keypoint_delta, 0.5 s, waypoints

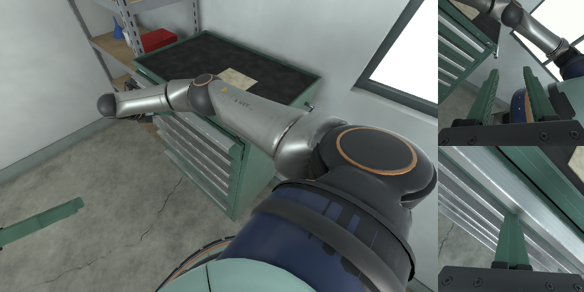R -192 479 529, 43 67 61, 90 -37 -23, 0. L -225 277 97, 81 14 57, 45 -78 -44, 39. Camera 534, 0 79 61, 100 0 0

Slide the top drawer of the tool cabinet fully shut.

R506500506 L500500500
